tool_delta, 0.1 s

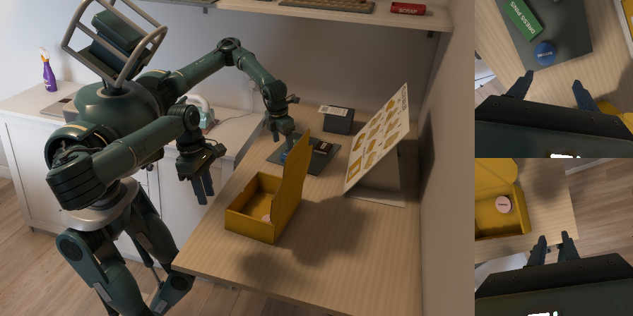R -61 629 884, 24 97 -10, -37 0 -93, 30. L 177 710 1314, 21 97 12, 48 1 -88, 77. Base. Camera 1726, 1 51 86, 100 -3 0

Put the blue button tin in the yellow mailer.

R500500500500500500500 L518474516504501489500 B500500500
